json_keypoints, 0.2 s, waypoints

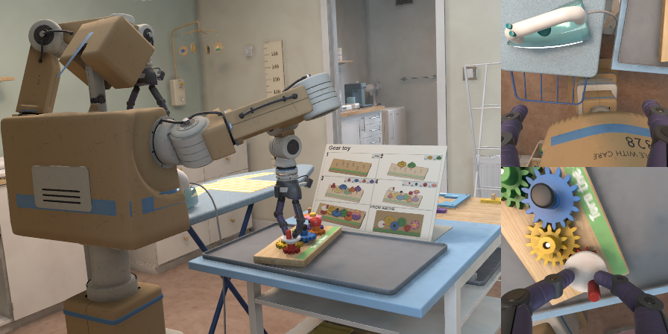R 337 -345 87, 1 0 -100, -42 -91 -1, 21, tips 0 -19 145, 0 18 145. L 275 70 413, 0 0 -100, 0 -100 0, 126, tips 0 75 146, 0 -74 147. Base. Camera -915 -992 489, 85 51 -15, 51 -86 -7
{"right": {"points": [335.9, -345.9, 207.0, 345.2, -326.9, 87.1, 328.1, -364.0, 86.9], "thumb": [0.0, -19.1, 144.6], "index": [0.0, 18.2, 144.7]}, "left": {"points": [274.9, 69.5, 533.1, 275.3, -3.3, 413.0, 275.2, 142.8, 413.3], "thumb": [0.0, 74.6, 146.0], "index": [0.0, -74.0, 146.6]}, "base": [0.0, 0.0, 0.000]}

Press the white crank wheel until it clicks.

{"right": {"points": [336.8, -346.2, 204.9, 342.9, -332.8, 85.0, 330.9, -358.6, 84.8], "thumb": [0.0, -12.7, 143.5], "index": [0.0, 8.4, 143.2]}, "left": {"points": [275.8, 69.1, 532.9, 275.8, -3.9, 412.8, 275.7, 142.2, 412.9]}, "base": [0.6, 0.4, 0.001]}
